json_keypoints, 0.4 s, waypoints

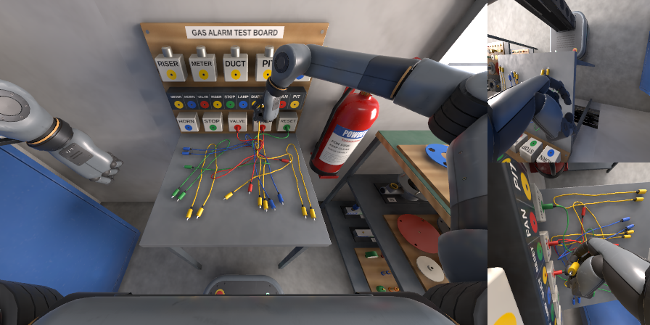R 661 -42 941, 56 63 -53, -42 -33 -84, 0, tips 13 47 104, 24 44 106, 6 45 63, -14 43 56. L 407 371 945, 62 31 -73, 44 63 64, 6, tips 17 -30 107, 25 -62 109, 6 -44 75, -13 -40 67. Base. Head 0 50. Camera 127 0 1282, 65 0 -76, 0 -100 0
{"right": {"points": [592.9, -117.6, 1005.2, 664.9, -38.5, 949.9, 656.4, -45.1, 933.0], "thumb": [13.3, 46.6, 104.3], "index": [23.7, 44.1, 106.3], "middle": [5.6, 45.0, 63.1], "ring": [-13.5, 42.5, 56.4]}, "left": {"points": [332.7, 334.8, 1031.8, 412.6, 379.8, 953.2, 400.9, 363.1, 936.3], "thumb": [17.3, -30.0, 107.3], "index": [25.3, -62.3, 108.9], "middle": [5.6, -43.6, 74.9], "ring": [-13.1, -40.1, 66.9]}, "base": [0.0, 0.0, 0.000], "head": [-0.001, 0.869]}

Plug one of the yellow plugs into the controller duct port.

{"right": {"points": [578.5, -114.7, 1007.7, 654.0, -41.4, 949.1, 644.3, -47.4, 932.7], "thumb": [19.4, 55.6, 99.9], "index": [22.8, 34.0, 98.2], "middle": [5.6, 45.0, 63.2], "ring": [-13.4, 42.6, 56.3]}, "left": {"thumb": [17.9, -29.4, 107.5], "index": [25.4, -62.2, 108.9], "middle": [5.6, -43.5, 74.3], "ring": [-13.2, -39.9, 66.3]}}
